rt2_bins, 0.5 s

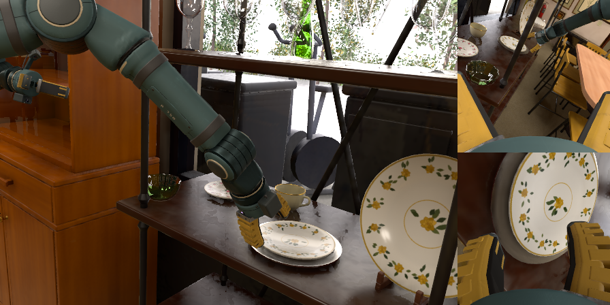R 704 -483 72, 58 0 -82, 82 1 58, 56. L 481 137 267, 40 -91 -7, -87 -40 29, 87. Camera 168 -971 412, 63 73 -26, 77 -64 7

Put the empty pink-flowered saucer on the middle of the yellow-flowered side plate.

0 142 171 130 128 117 146 107 128 128 128 128 128 128 1
